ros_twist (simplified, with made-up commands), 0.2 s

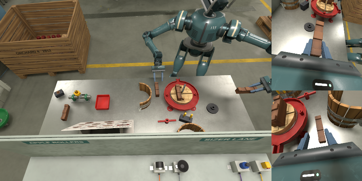R 580 -222 91, 71 33 -62, 41 -91 -1, 52. L 480 440 182, 34 -75 -57, -91 -41 0, 30. Base. Camera 1348 -44 1116, -49 -26 -84, -40 91 -5

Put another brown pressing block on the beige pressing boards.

right_twist: {linear: {x: -0.007, y: -0.039, z: -0.027}, angular: {x: 0.00, y: 0.00, z: 0.00}}
right_gripper: {position: 0.052}
left_twist: {linear: {x: 0.000, y: 0.000, z: 0.000}, angular: {x: 0.00, y: 0.00, z: 0.00}}
left_gripper: {position: 0.000}
cmd_vel: {linear: {x: 0.000, y: 0.000}, angular: {z: 0.00}}
